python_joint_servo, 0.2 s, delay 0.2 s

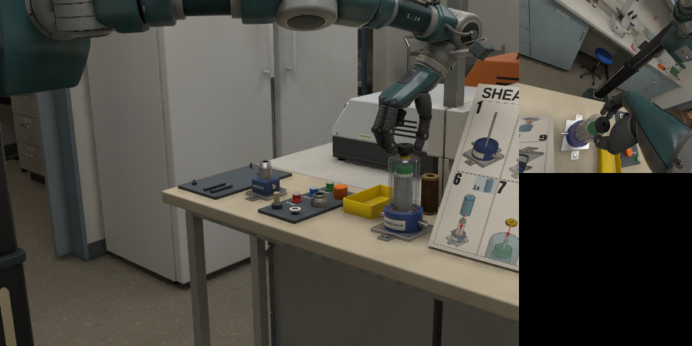R joints 92 47 -116 41 119 -111 -166, 508 -451 163, 0 0 -100, -92 39 0, 38, tips 15 20 125, 24 73 125, 6 73 125, -10 40 66, -21 39 60. Torso joints 835. Base. Camera -475 -1179 462, 63 72 -27, 74 -67 -4
arm.servo_j([1.609, 0.829, -2.032, 0.714, 2.073, -1.941, -2.900])
arm.gripper.move(0.038)
arm.move_thumb(0.015, 0.020, 0.125)
arm.move_index(0.024, 0.073, 0.125)
arm.move_middle(0.006, 0.073, 0.125)
arm.move_ring(-0.010, 0.040, 0.066)
arm.move_little(-0.021, 0.039, 0.060)
torso.move(0.835)
base.move(0.000, 0.000, 0.000)

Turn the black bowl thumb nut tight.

arm.servo_j([1.611, 0.834, -2.030, 0.724, 2.073, -1.936, -2.888])
arm.gripper.move(0.010)
arm.move_thumb(0.015, 0.032, 0.124)
arm.move_index(0.024, 0.064, 0.125)
arm.move_middle(0.006, 0.064, 0.125)
